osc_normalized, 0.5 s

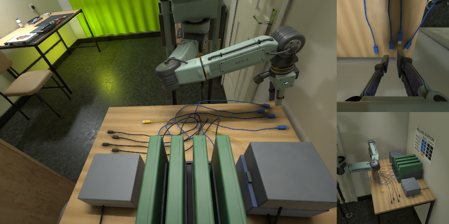R 613 262 108, 2 25 -97, -99 12 1, 21. Camera 1054 -142 592, -67 -5 -74, 5 99 -11

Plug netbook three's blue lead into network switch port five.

[0.015, -0.005, -0.107, -0.001, -0.003, -0.002, 0.65]
